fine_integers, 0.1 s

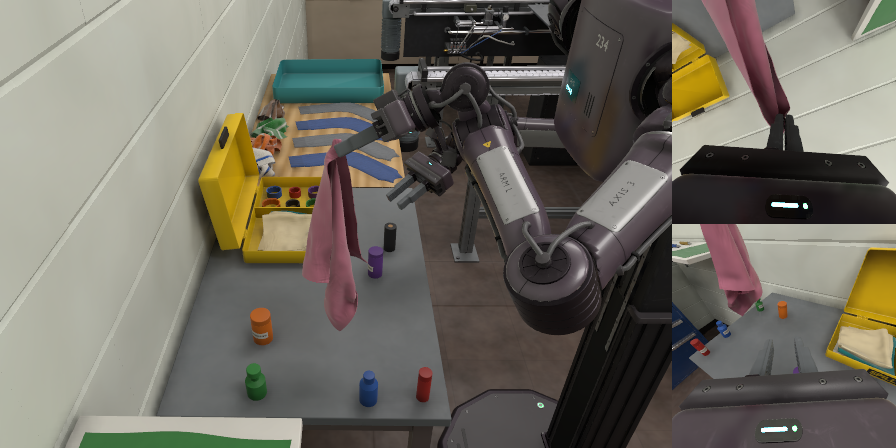R 406 -179 233, 76 50 -41, 55 -84 1, 30. L 524 71 496, 87 -3 -50, 26 87 41, 2. Base. Camera 520 843 905, 2 -81 -59, -100 -1 -2
40583,-17944,23256,-23110,-6954,-14938,2974,52428,7100,49604,5434,20353,2747,240,0,0,0

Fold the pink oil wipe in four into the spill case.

40619,-17885,23386,-23096,-6839,-15062,2974,52443,6893,49642,5426,20356,2743,67,9,-4,1
